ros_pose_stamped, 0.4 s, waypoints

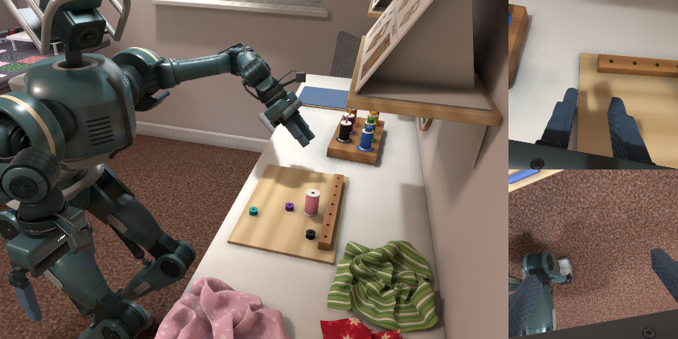R 336 -423 60, 0 0 -100, 0 -100 0, 110. L 570 180 104, 71 -5 -71, -7 -100 0, 31. Base. Camera 793 -769 571, -31 81 -50, 93 37 3
right_pose: {position: {x: 0.3357, y: -0.4233, z: 0.0599}, orientation: {x: 1.000, y: -0.001, z: 0.000, w: 0.001}}
right_gripper: {position: 0.1100}
left_pose: {position: {x: 0.5702, y: 0.1803, z: 0.1038}, orientation: {x: 0.923, y: -0.031, z: 0.383, w: 0.013}}
left_gripper: {position: 0.0313}
base: {forward: 0.0000, left: 0.0000, turn_left: 0.000}

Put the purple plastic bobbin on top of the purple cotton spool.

right_pose: {position: {x: 0.3359, y: -0.4235, z: 0.0596}, orientation: {x: 1.000, y: -0.001, z: 0.000, w: 0.000}}
left_pose: {position: {x: 0.5556, y: 0.0350, z: 0.0755}, orientation: {x: 0.924, y: -0.023, z: 0.381, w: 0.009}}
base: {forward: -0.0001, left: 0.0000, turn_left: 0.000}
